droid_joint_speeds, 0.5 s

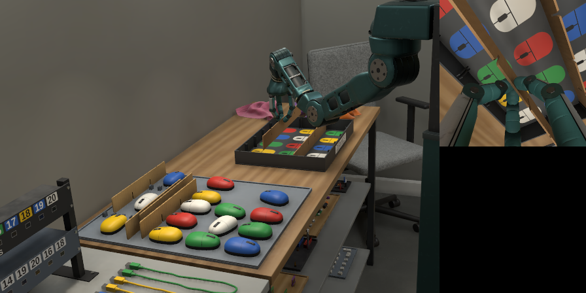R joints 15 52 78 -17 -95 -162, 621 -180 109, -4 -1 -100, -76 65 2, 0, tips 0 -7 151, 9 5 153, -6 3 151. Torso joints 545. Base. Camera -669 1366 701, 69 -65 -32, -70 -71 -7

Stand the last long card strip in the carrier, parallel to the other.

[-0.01, -0.04, -0.01, -0.01, 0.05, 0.00, 0.86, 0.000, 0.000, 0.000, 0.000, 0.000, 0.000, 0.000, 0.000, 0.000, 0.000, 0.000, 0.000, 0.000]
